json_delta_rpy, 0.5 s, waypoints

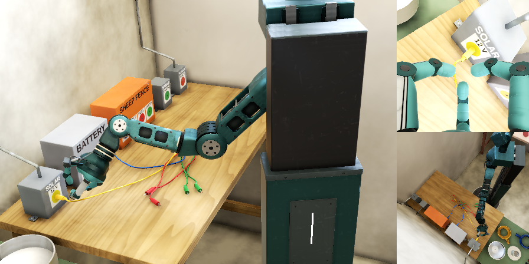R 77 652 89, 15 67 -73, 99 -8 14, 26, tips 0 -21 137, 19 11 137, -18 10 136. Base. Camera -1239 268 983, 87 0 -49, -3 -100 -6

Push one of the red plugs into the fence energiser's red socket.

{"arm": {"position": {"x": 1.4, "y": 1.6, "z": 119.5}, "rotation": {"roll": -0.1, "pitch": 0.0, "yaw": 0.0}, "thumb": {"thumb_x": 0.0, "thumb_y": 0.4, "thumb_z": 0.0}, "index": {"index_x": -0.5, "index_y": -0.4, "index_z": -0.2}, "middle": {"middle_x": 0.0, "middle_y": -0.1, "middle_z": 0.3}}}
